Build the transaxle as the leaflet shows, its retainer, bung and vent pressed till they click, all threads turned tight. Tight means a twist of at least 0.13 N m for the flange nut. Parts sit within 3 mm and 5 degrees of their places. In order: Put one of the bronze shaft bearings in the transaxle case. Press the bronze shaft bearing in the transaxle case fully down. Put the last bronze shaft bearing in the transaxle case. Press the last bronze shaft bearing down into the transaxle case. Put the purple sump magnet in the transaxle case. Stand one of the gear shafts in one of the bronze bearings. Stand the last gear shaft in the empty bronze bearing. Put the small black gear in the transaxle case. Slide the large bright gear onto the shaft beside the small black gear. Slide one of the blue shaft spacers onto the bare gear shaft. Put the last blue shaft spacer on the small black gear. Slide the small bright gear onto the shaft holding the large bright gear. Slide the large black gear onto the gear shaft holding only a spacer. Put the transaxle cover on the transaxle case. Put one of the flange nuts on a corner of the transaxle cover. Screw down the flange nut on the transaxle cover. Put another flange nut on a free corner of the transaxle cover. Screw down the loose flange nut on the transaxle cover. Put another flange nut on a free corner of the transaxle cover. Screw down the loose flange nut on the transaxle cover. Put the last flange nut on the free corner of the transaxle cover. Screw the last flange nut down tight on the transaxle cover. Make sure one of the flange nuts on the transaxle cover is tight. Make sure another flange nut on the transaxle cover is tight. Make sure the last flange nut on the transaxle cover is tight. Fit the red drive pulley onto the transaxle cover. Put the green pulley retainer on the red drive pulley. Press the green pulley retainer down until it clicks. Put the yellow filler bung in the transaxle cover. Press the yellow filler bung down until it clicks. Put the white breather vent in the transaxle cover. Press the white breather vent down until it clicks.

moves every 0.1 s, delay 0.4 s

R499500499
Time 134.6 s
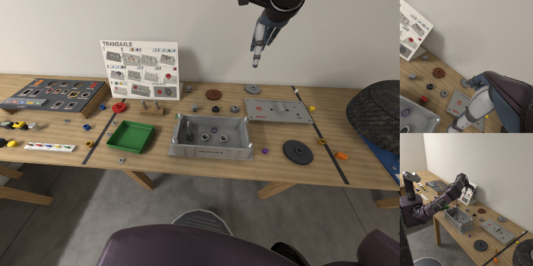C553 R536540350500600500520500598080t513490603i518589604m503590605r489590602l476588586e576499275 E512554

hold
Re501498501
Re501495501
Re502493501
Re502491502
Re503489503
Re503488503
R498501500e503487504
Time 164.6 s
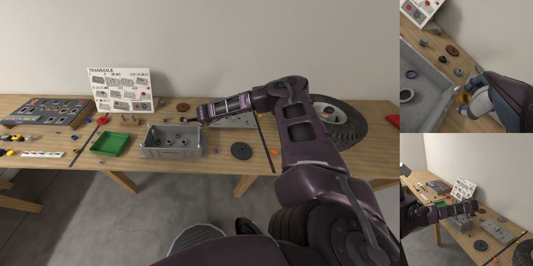C549 R500627370500600500502500600018t513523604i520555605m505554605r491536547l481535543e554549324 E480550

R452515493503485498500t500503499i500497499m501500500r500499502l501499501
R451516492503485498500l501499502
R451515492503485498500r500499502
R455514493503486499500t501506499m500498500
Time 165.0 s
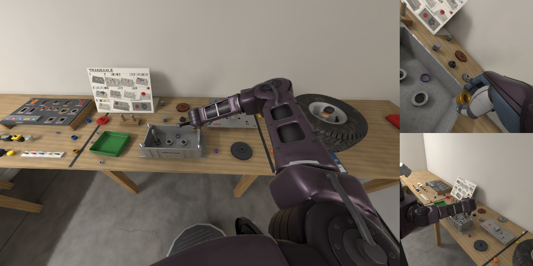C549 R488631369502600502490498599019t513523605i520555605m505554605r491536547l481535543e545552326 E480550

R460513494503487499500t501509498i499495499m499497499
R469512495502490499500t501510498i499494499m499496499r500501498l500501499
R477511496502493499500t501508498
R485510497501495500500t501506499i499495499m500498499l500500498
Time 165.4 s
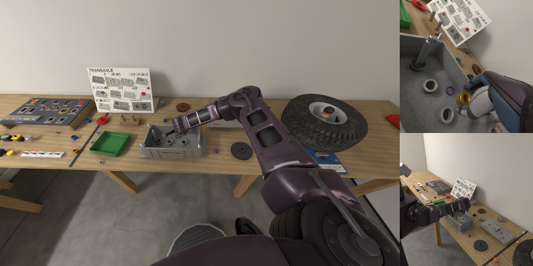C549 R468638366505600506468495595019t513523604i520555605m506555605r492535549l482534545e529558326 E480550

R493508498t501504499i499496499l500500499e495513497
R499507499t501503499i499497499m500500499l500500501e501511498
R500504499t500502499r500499502l500500502e500507499
Rt500504499i500498499
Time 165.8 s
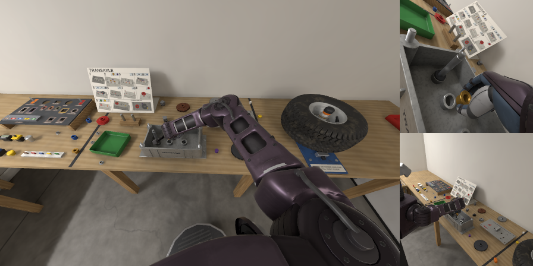C549 R455643365505599510454494589018t513524604i520555606m505554605r492536549l482535544e518564323 E480550

Rt501507499i500496499m500498500l501499501
Rt501513497i499494498m500496499
R500499499t502517495i499491497m500493498r500501499l500500499
Rt501514496i499492498m500494498r500501498
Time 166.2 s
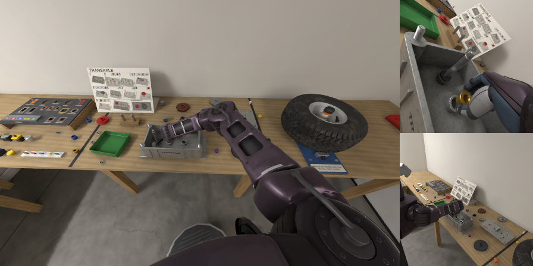C549 R453647364505599510452493587019t513522604i519555605m505555604r492535548l482535544e517568322 E480550

Rt501512497m500495498l500501498
Rt501508498i499494499m500497499r500501498
Rt501505499i499495499m500498500
Rt501504499i499496499m500499500
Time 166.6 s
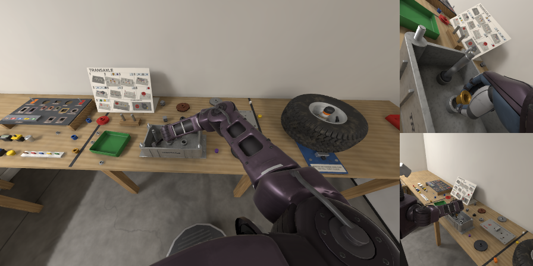C549 R453647364505599510452493588017t513524604i520555605m505554605r492535550l482534545e517568322 E480550

Rt500503500m500499500r500499501l500500501
Rr500499502l500499502
Rt500503499i500497499m500500499r500499503
R500503499501500499500i500498499l501499502
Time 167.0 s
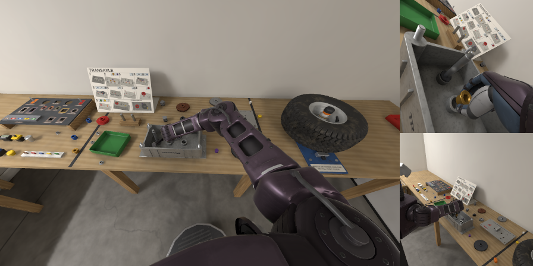C549 R453647364505599510452493588018t513524604i520555605m505554605r492536547l482535543e517568322 E480550

R500508500502500498500t500502499i500498500r500499502
R500509500502500498500t501506499m500499500l500500502
R499508499t501510498i499495499m500497500l500501500
R499506498t502513497i499493498m500495499r499501498l500501498
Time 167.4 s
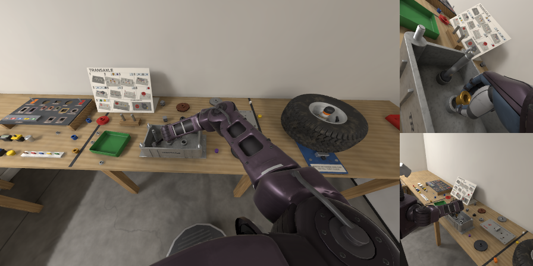C549 R453647364505599510452493588019t513522605i520555605m505554605r492535549l482534545e517568322 E480550

R500504499t501510498m500496499r500500498
Rt501507499i499495499m500497499r500500498
R500500499t501504499i499496499m500499499r500501498l500500499
Rt500503499i499497499m500499500r500501500
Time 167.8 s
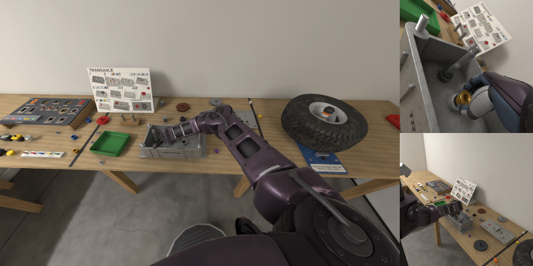C549 R453650365507599512452492587019t513524604i520555606m505555605r492534551l482534547e515570321 E480550

Rm500499500l500500501
Rt500502500m500499500r500500502
R500496498t501503499l501499502
R500490498t501504499
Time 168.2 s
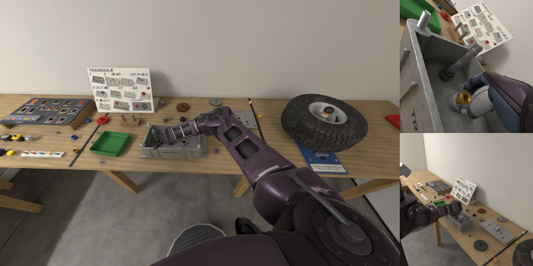C549 R453651365507599512452492587018t513524604i520555606m505554605r492535549l482535544e515571321 E480550

R499488499
R499490499t501506499i499496499m500498499
R499494499t501508499i499495499m500497499r500500499l500501499
R499496499r500500498
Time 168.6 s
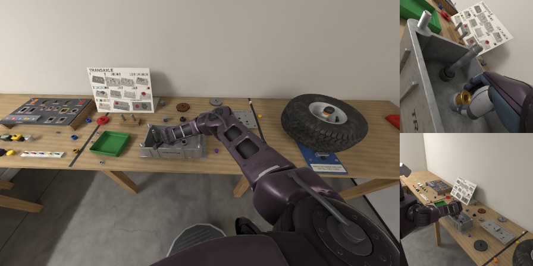C549 R453651365507599512452492587019t513523604i520555605m505555605r492535550l482534545e515571321 E480550

R499497499t500507499l500500498
Rt500505499i500496499m500498499l500500499
Rt500503499m500499499
Rr500500501l500500501
